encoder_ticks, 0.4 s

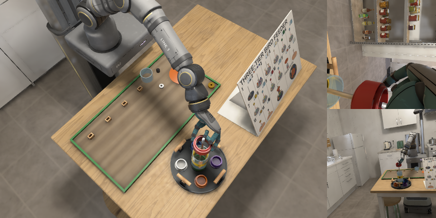R joints -9 47 -24 70 -19 19 -8, 686 -139 237, 11 -63 -77, 99 17 0, 36, tips 13 6 105, 13 71 106, 6 37 54. Torso joints 558. Base. Camera 811 -401 1001, -35 32 -88, 76 65 -7
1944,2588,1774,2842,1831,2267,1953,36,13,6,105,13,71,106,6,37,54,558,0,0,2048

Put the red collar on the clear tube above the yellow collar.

1912,2667,1724,2864,1830,2186,2021,21,13,14,105,13,64,105,6,37,53,558,0,0,2048
